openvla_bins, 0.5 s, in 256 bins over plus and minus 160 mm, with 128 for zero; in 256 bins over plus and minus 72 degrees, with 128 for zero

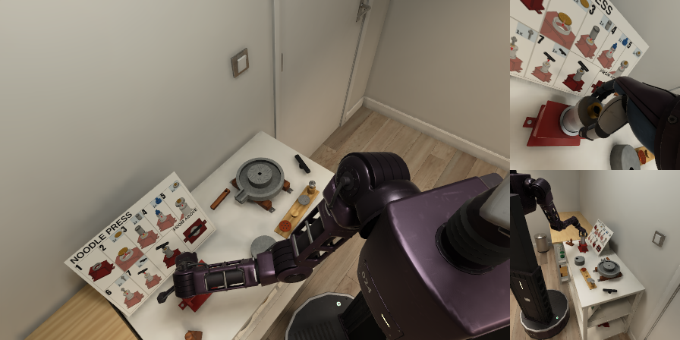R -208 317 941, 6 60 80, -41 -71 57, 54, tips 11 5 104, 20 71 106, 6 72 105, -8 35 47, -18 35 43. Base. Camera 1097, -7 -59 -80

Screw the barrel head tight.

128 128 129 123 81 64 206 128 124 128 128 132 128 128 133 128 128 128 131 128 127 132 128 128 128
